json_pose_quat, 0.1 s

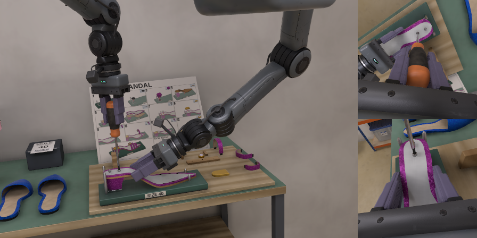R 411 41 78, 55 71 -45, 79 -61 0, 52. L 440 77 241, 0 1 -100, 97 24 0, 30. Base. Camera -415 716 504, 67 -70 -25, -74 -67 -7
{"right": {"position": [0.411, 0.041, 0.078], "rotation": [0.231, -0.764, -0.374, -0.472], "gripper": 0.052}, "left": {"position": [0.440, 0.077, 0.241], "rotation": [0.002, -0.615, -0.789, -0.002], "gripper": 0.030}, "base": [0.000, 0.000, 0.000]}

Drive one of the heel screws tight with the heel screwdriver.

{"right": {"gripper": 0.048}, "left": {"position": [0.439, 0.077, 0.237], "rotation": [0.000, -0.779, -0.627, -0.004], "gripper": 0.025}}
